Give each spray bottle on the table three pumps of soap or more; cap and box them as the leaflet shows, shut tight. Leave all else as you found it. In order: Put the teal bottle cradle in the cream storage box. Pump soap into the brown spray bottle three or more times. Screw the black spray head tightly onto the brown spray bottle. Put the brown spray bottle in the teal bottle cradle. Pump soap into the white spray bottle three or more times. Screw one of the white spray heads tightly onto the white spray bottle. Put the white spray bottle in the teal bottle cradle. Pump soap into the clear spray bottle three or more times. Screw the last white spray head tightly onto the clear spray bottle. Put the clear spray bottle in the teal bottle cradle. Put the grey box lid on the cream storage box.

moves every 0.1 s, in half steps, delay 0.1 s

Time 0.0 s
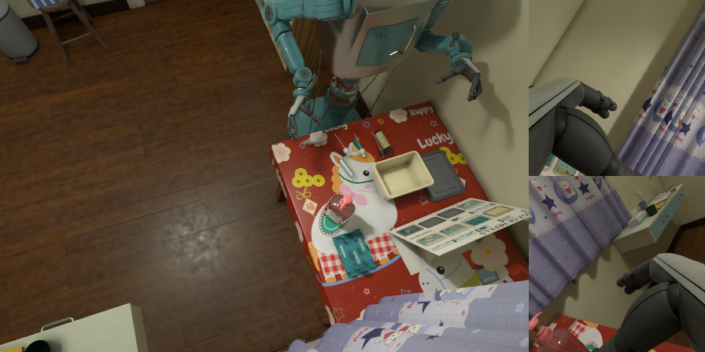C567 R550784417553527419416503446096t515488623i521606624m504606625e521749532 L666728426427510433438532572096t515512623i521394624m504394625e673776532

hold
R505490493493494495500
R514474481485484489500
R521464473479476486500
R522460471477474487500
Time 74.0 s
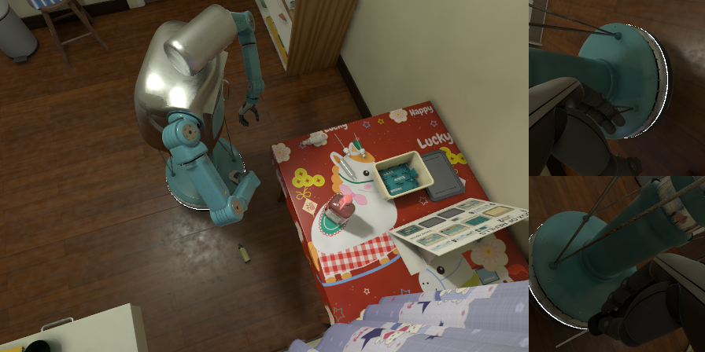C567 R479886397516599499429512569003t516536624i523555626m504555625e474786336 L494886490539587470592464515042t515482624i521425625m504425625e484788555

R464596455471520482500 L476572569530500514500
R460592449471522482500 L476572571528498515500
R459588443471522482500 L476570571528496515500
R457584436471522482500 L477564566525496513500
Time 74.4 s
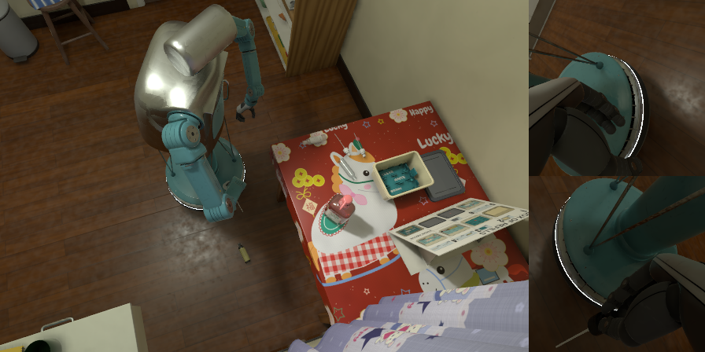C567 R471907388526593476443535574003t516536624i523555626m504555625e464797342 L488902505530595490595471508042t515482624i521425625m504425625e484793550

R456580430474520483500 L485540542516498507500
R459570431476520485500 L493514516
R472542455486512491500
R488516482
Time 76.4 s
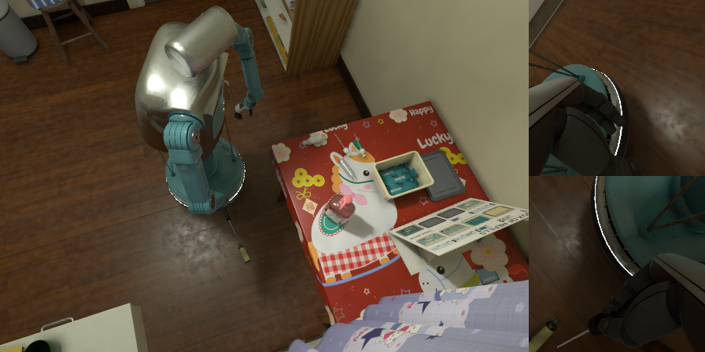C567 R460928371531582452461557573005t516535624i520555626m504555625e448809351 L485913515524597501597476507042t515482624i521425625m504425625e483800545

R498552500e500550508 L496552501e501550496
R500552500500500500500e502550508 L498552500e503550495
R500546500e500546500 L500546500e504546499
R498542500e499544496 L500542498500500500500e505544503
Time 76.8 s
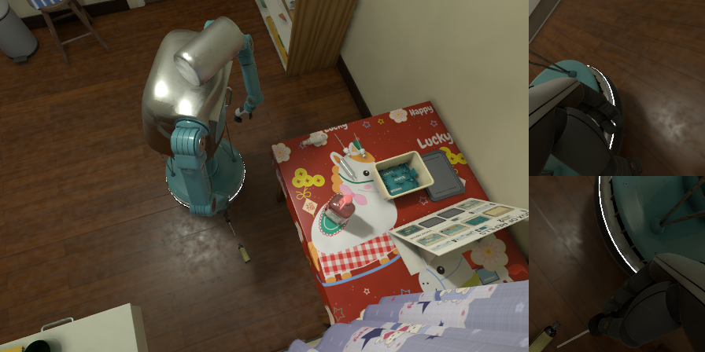C567 R460938371531582452461557573005t516535624i520555626m504555625e448819352 L484923515523597502597476507042t515482624i521425625m504425625e483810544

R498542500t500513496e501544496 L500542500e507542503
R500540500e501542494 L500540500e507542505
R500540500e501542496 L500540500e507542505
R498540500e501542494 L500538500e507540505
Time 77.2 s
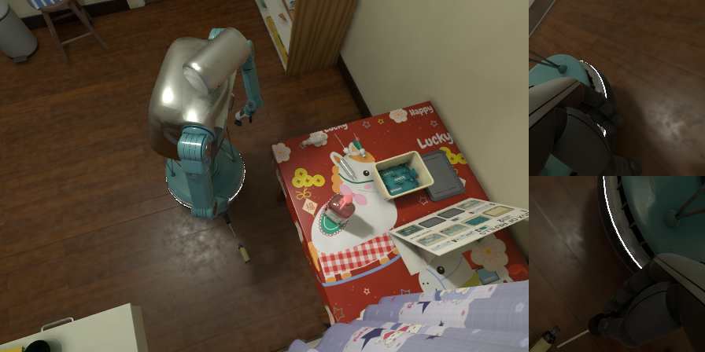C567 R460947371531582452461557573005t516535624i520555626m504555625e448828351 L484932515523597502597477507042t515482624i521425625m504425625e484819545

R500540500500500500500e501542496 L500540502e507542505
R500542500e502542498 L500542502e507542503
R502542500e502542498 L500542500e506542501
R502540500e502542498 L500540498e507542503
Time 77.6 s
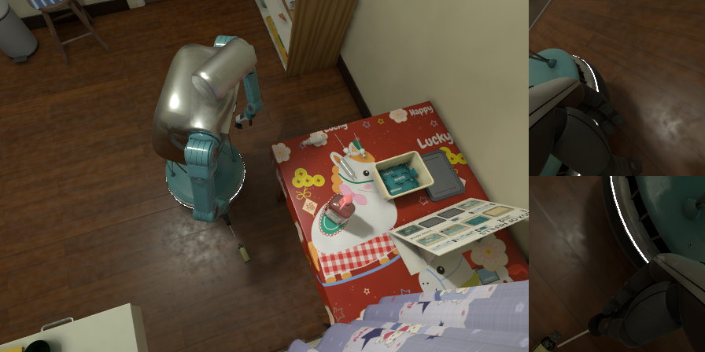C567 R460956371531582452461557573005t515535624i520555626m504555625e449837350 L484941515523597502597477507042t515482624i521425625m504425625e486828546

R500540500e502542498 L500540498e509542502
R500540500e502542498 L502540500e509540502
R502540500e500540498 L502540502e507540505
R504538499e499540496 L502538500e507540505
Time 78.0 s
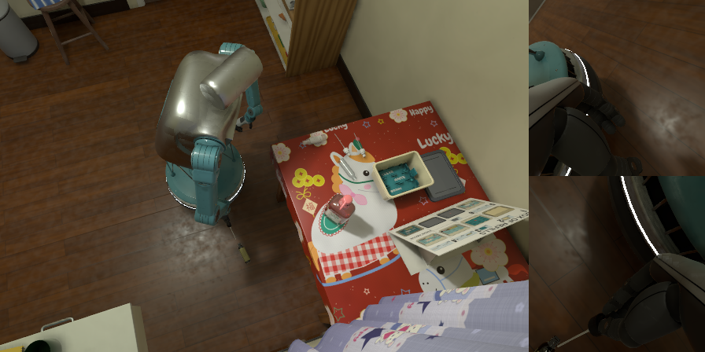C567 R460964371531582452461557573005t515535624i520555626m504555625e449846350 L484950515523597502597477507042t515482624i521425625m504425625e487836546

R502534500e498538492 L502534500e508538509
R504526499500500498500e497532488 L504526499e508530510
R504514499t499513496i500489496m501496498e496518493 L504514499500500498500e506516507
R504504499500500498500
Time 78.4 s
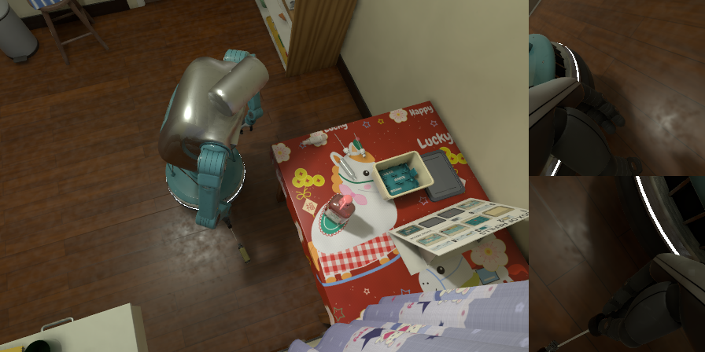C567 R460971371531582452462557573005t515535624i520555626m504555625e449854348 L485957515523597502597477507042t515482624i521425625m504425625e489844548

hold
hold
hold
R498504502
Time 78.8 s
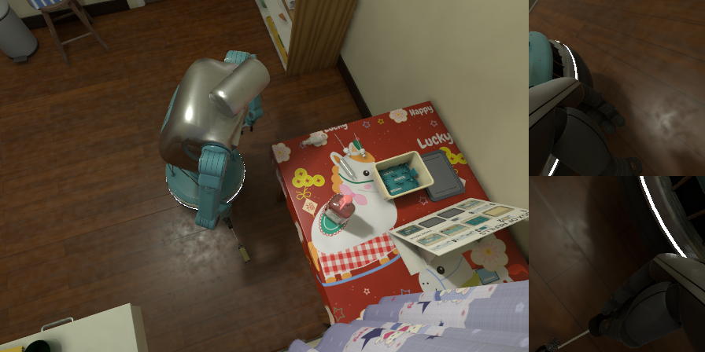C567 R461972371532582452462557573005t514535624i522554626m504556625e448854348 L485957515524597501597476507042t515482624i521425625m504425625e489845548

R500518508496502501500
R501532516492502500500
R501536516492502500500t502514495m500494497
R500534510494502499500t503516494i498488495
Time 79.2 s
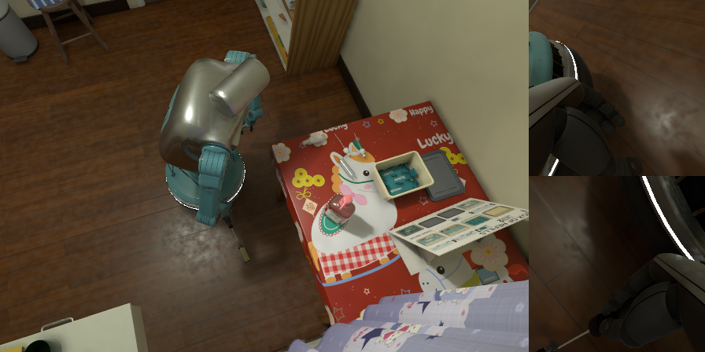C567 R461975372531580449463559571005t514535624i522554626m504556625e449857353 L485957515524597502597476507042t515482624i521425625m504425625e489845548

R504530501t503518494m500493497
R503522495498502500500i498486494
R501512496t502515495i499488495
Rt502513496i500490496m501495497
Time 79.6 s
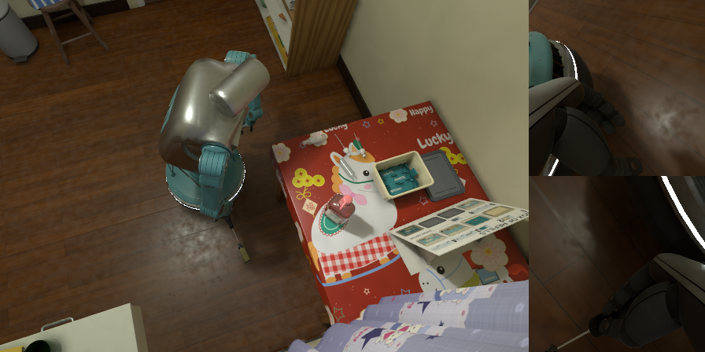C567 R462981373531579447464562570004t514536624i521555626m503555625e452860363 L485957515524597502597476507042t515482624i521425625m504425625e489845548

hold
Ri499490496
hold
R502502498
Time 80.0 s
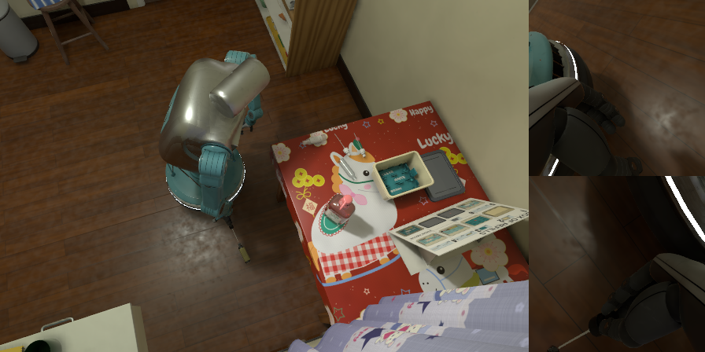C567 R462982373531579446464562570004t514535624i522554626m504556625e452860363 L485957515524597501597476507042t515482624i521425625m504425625e489845548

R503506493502498500500
R504508491
R504510491
R504510491
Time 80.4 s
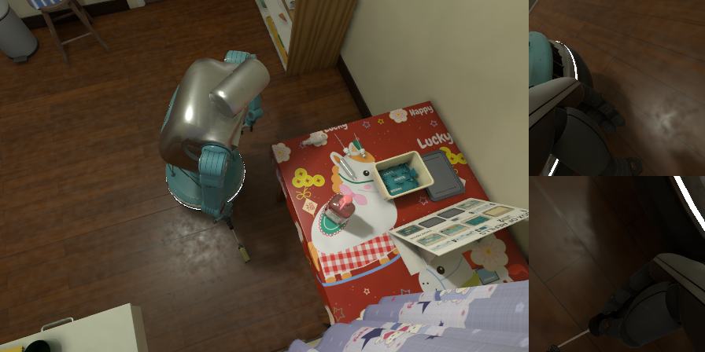C567 R462983372531579447463561570005t514535624i521555626m504555625e453861364 L485957515524597501597476507042t515482624i521425625m504425625e489845548

R504508491
R504506491
R503506493
R503504495
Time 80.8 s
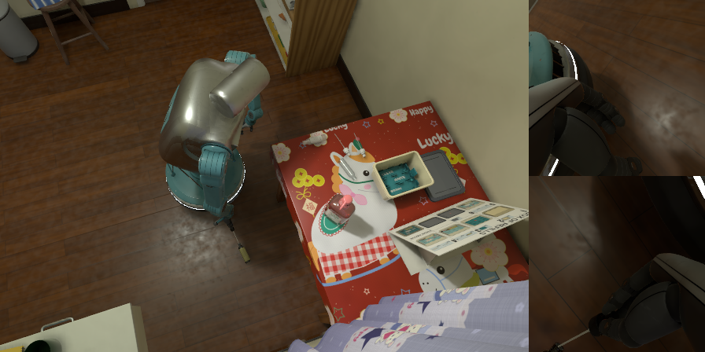C567 R463985370531579447463561570005t514535624i521555626m504555625e455861367 L485957515524597501597476507042t515482624i521425625m504425625e489845548

hold
hold
hold
R500500500498500498500
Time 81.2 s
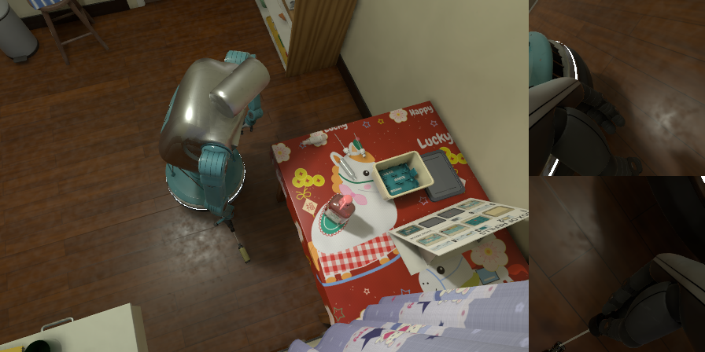C567 R463985369531579447463561570005t514535624i521555626m504555625e456862368 L485957515524597501597476507042t515482624i521425625m504425625e489845548

R500502500
R500500500t503513496m501495498
R502496498
R501494496
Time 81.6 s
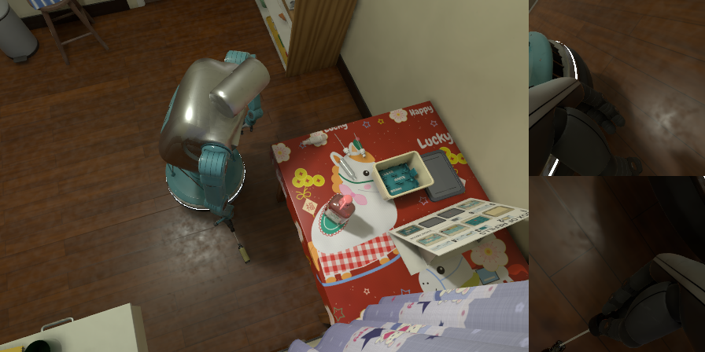C567 R464985369532578447464562570005t515535624i521555626m504555625e456862369 L485957515524597501597476507042t515482624i521425625m504425625e489845548

R501492496
R502488498
R501486496
R501484496
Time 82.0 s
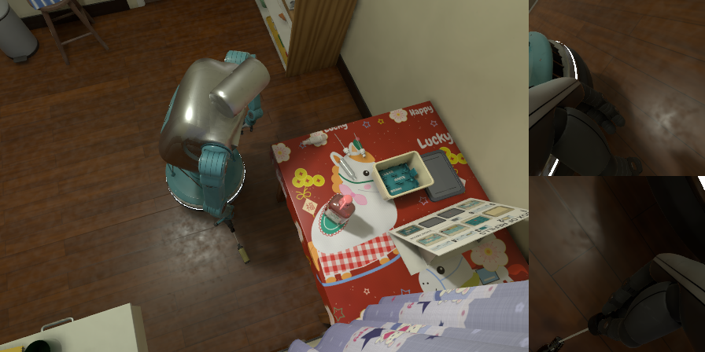C567 R464983368532578447464562570005t516535624i521555626m505555625e454861364 L485957515524597501597476507042t515482624i521425625m504425625e489845548

R501482496
R503480493
R505482493
R503488495
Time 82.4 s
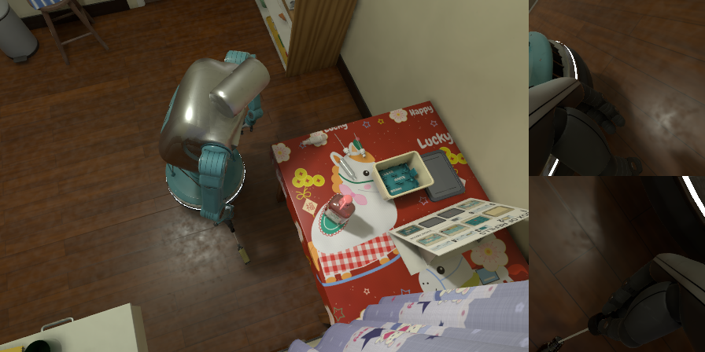C567 R464980367532578447464562570005t516535624i521555626m505555625e452859357 L485957515524597501597476507042t515482624i521425625m504425625e489845548

hold
hold
hold
hold
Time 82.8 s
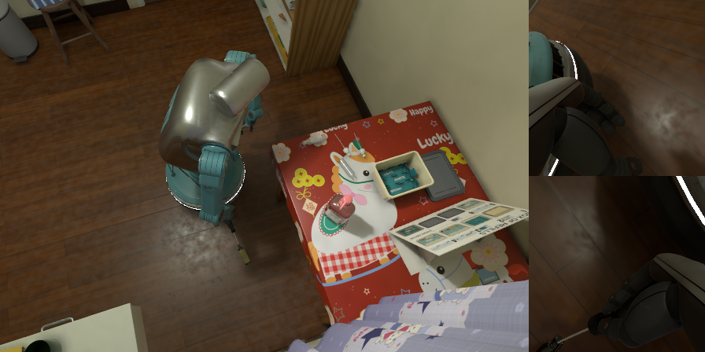C567 R465978367532578447464562570005t516535624i521555626m505555625e452858355 L485957515524597501597476507042t515482624i521425625m504425625e489845548

hold
hold
hold
hold
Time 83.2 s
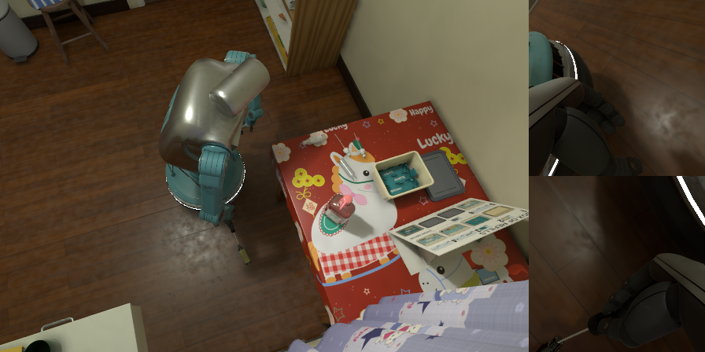C567 R465978367532578447464562570005t516535624i521555626m505555625e452858355 L485957515524597501597476507042t515482624i521425625m504425625e489845548

hold
hold
hold
hold
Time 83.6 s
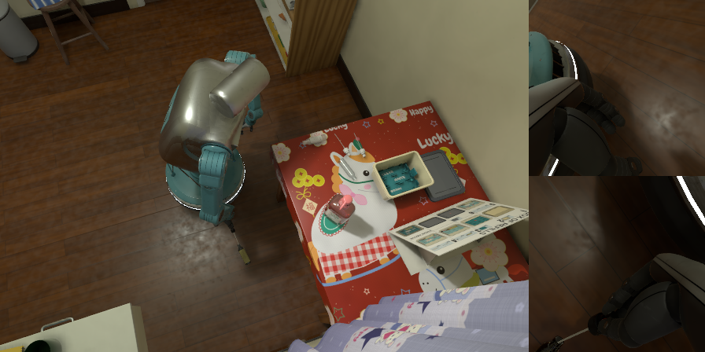C567 R465978367532578447464562570005t516535624i521555626m505555625e452858355 L485957515524597501597476507042t515482624i521425625m504425625e489845548

hold
hold
R502496498
R501492496
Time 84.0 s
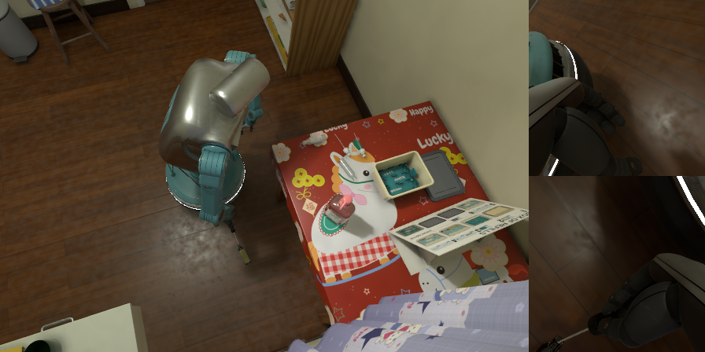C567 R465978367532578447464562570005t516535624i521555626m505555625e452858355 L485957515524597501597476507042t515482624i521425625m504425625e489845548

R503488493
R505484493
R508482488
R509482486
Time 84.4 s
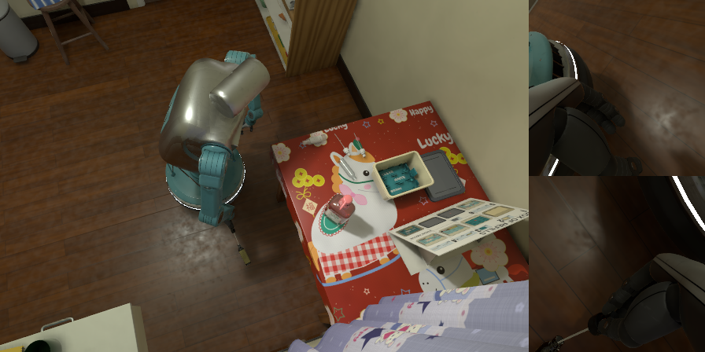C567 R465976365532578447464562570005t516535624i521555626m505555625e451856351 L485957515524597501597476507042t515482624i521425625m504425625e489845548

R509480484
R507480486
R509482484
R510484479
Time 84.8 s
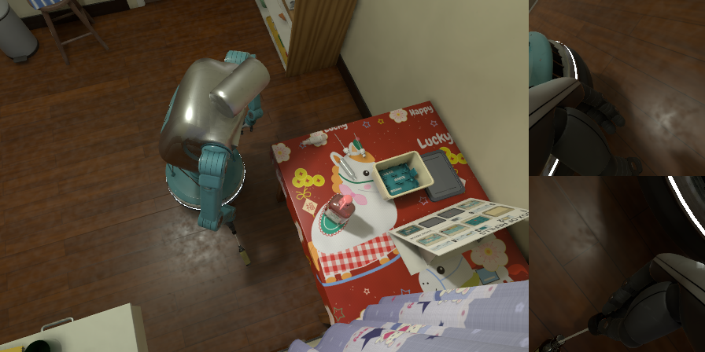C567 R467971363532578447464562570005t516535624i521555626m505555625e451854346 L485957515524597501597476507042t515482624i521425625m504425625e489845548

R513486477
R515486474502500502500
R518484470507500505500
R519484465511500506500
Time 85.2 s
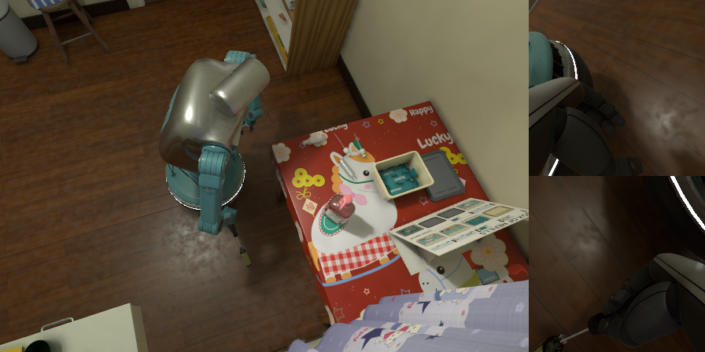C567 R470968358531579447463562570005t516535624i521555626m505555625e453851340 L485957515524597501597476507042t515482624i521425625m504425625e489845548

R521486463514500507500t501515495
R521488465514500509500t501514496
R515494476510500506500
R506498489t502515495
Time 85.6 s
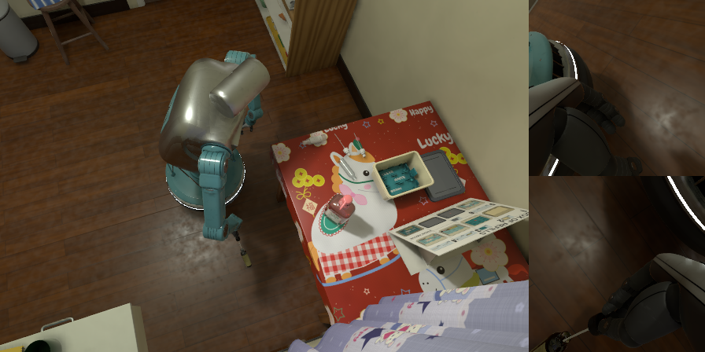C567 R474965351527585455460553575005t516535624i521555626m505555625e460846333 L485957515524597502597476507042t515482624i521425625m504425625e489845548

Rt502514495i499491496
hold
Ri499490496
hold
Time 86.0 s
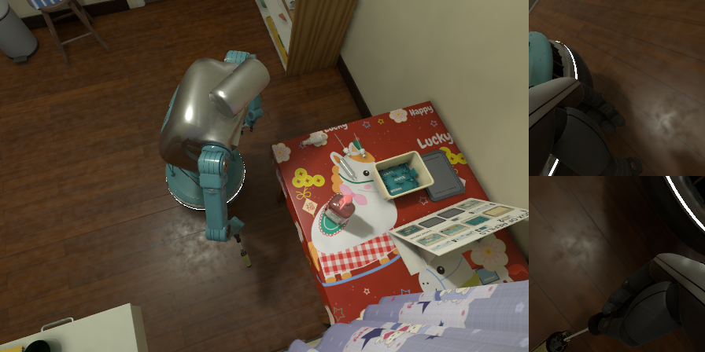C567 R474965350526586456460551576005t516536624i521555626m505555625e461845332 L485957515524597501597476507042t515482624i521425625m504425625e489845548

hold
hold
hold
Rt500513496
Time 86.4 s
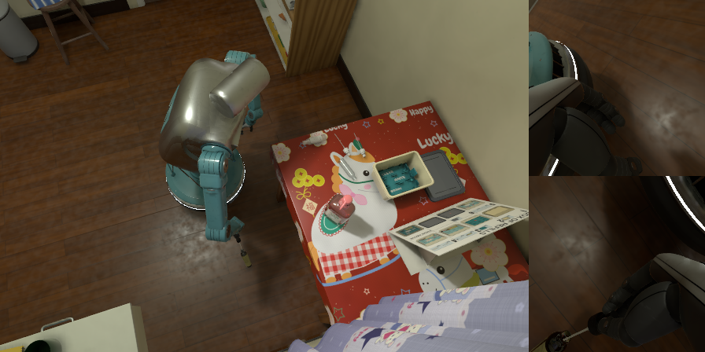C567 R474965350526586456460551576005t516536624i521556626m505555625e461845332 L485957515524597501597476507042t515482624i521425625m504425625e489845548

hold
hold
hold
hold
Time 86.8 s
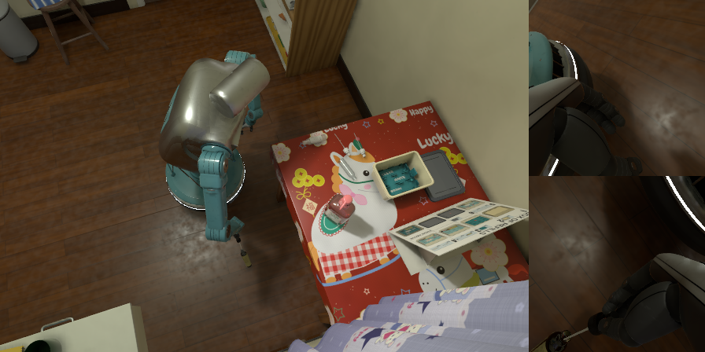C567 R474965350526586456460551576005t516536624i521555626m505555625e461845332 L485957515524597501597476507042t515482624i521425625m504425625e489845548

hold
hold
hold
hold
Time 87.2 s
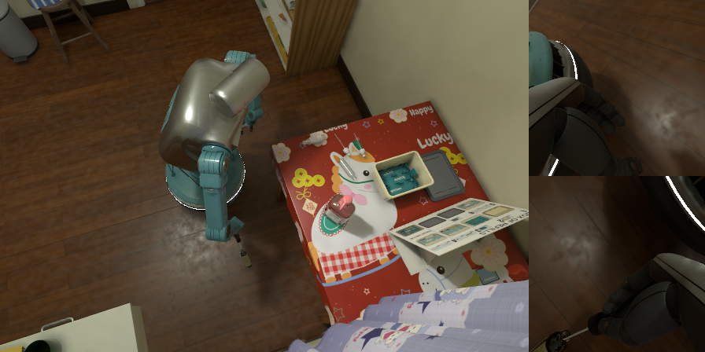C567 R474965350526586456460551576005t516536624i521555626m505555625e461845332 L485957515524597501597476507042t515482624i521425625m504425625e489845548

hold
hold
hold
R503496493504504499500
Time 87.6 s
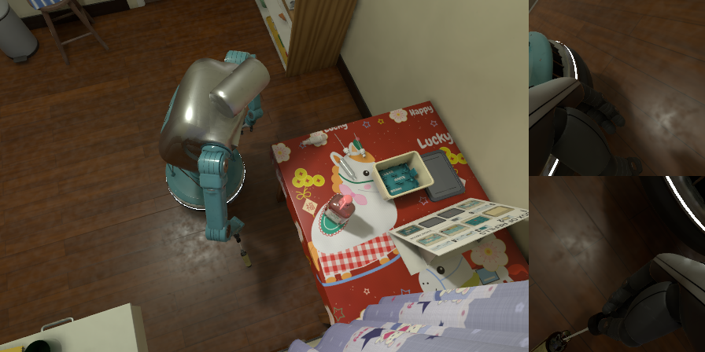C567 R474965350526586456460551576005t516536624i521555626m505555625e461845332 L485957515524597501597476507042t515482624i521425625m504425625e489845548

R506492489507508496500
R508488482509512494500
R508486480511514494500
R509486478513516493500
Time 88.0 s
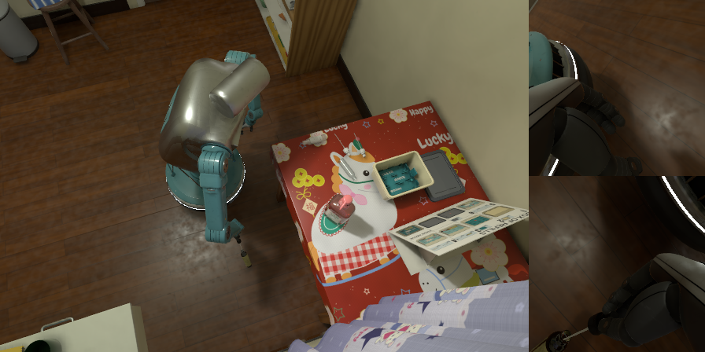C567 R475964348526587458465549580005t516536624i521555626m505555625e461843329 L485957515524597501597476507042t515482624i521425625m504425625e489845548

R511486475515516493500
R513486473517518492500
R515486472517520492500
R514484468515520495500t500514495m500494497
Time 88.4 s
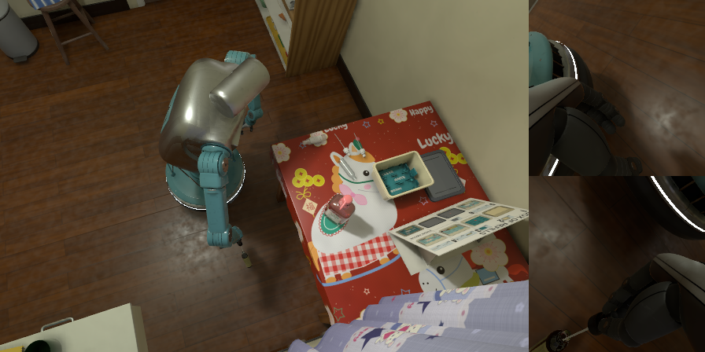C567 R477961343526590465478541588005t516536624i521555626m505555625e465838325 L485957515524597502597476507042t515482624i521425625m504425625e489845548

R513486466515520495500t500516494i499488496
R514486468515520495500t501518493i499487495m500493496
R513488473513520495500
R513490475514518497500t500515495i499489496m500493497e499496496
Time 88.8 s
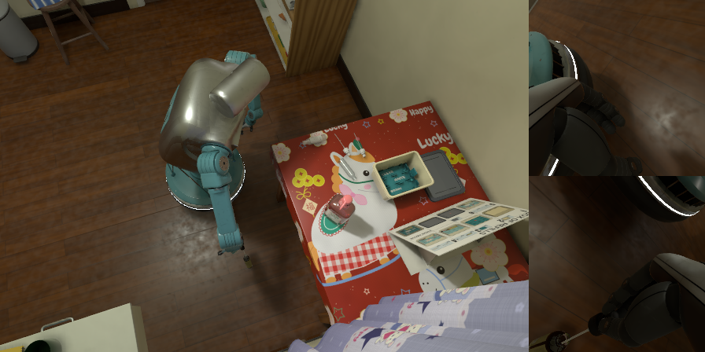C567 R480958337525592471493531595004t516536624i522555626m504556625e474834323 L485957515524597502597476507042t515482624i521425625m504425625e489845548

R511492475512518497500t500512496i498490496m501494497e491500498
R509492476512516497500e489502498
R509494478511516496500m501494497e488502501
R509496478509516496500i499491497e490506502 L500500500
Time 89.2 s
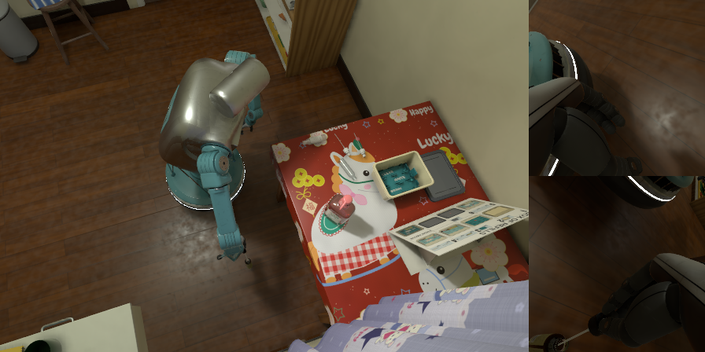C567 R483956331524594476507523597004t515536624i521555626m504556625e473833323 L485957515524597502597476507042t515482624i521425625m504425625e489845548

R509494478510516498500e490506502
R510494481508514498500e493506504
R507496484508510498500e493506504
R508498488506508499500e493506504
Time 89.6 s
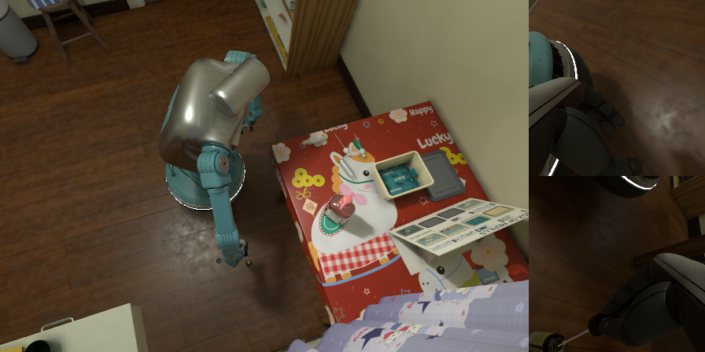C567 R485955327523595480518516597005t515536624i521555626m504556625e471834323 L485957515524597502597476507042t515482624i521425625m504425625e489845548

R506498489504508499500
R504498491504506499500
R503500493502504500500
hold
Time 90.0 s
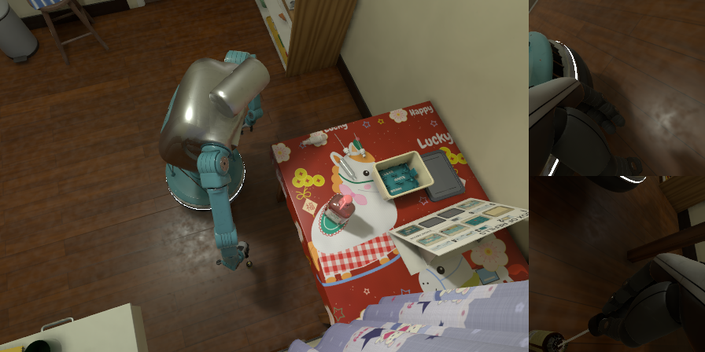C567 R486954325523596483523512597005t515536624i521555626m504556625e470836324 L485957515524597501597476507042t515482624i521425625m504425625e489845548

R500500500500502500500
hold
hold
hold
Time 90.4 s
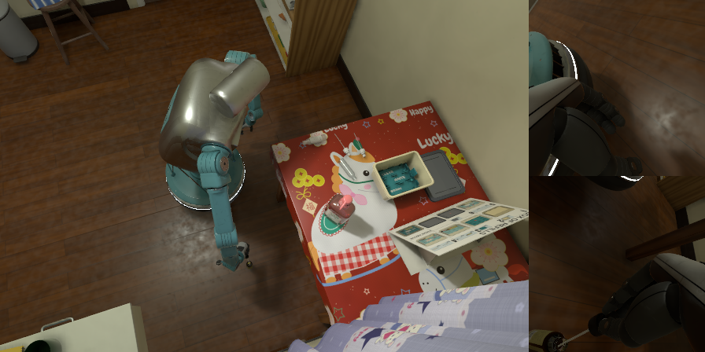C567 R486954325523596483525511596005t515536624i521555626m504556625e470836324 L485957515524597502597476507042t515482624i521425625m504425625e489845548

hold
hold
R500494500
R498488502
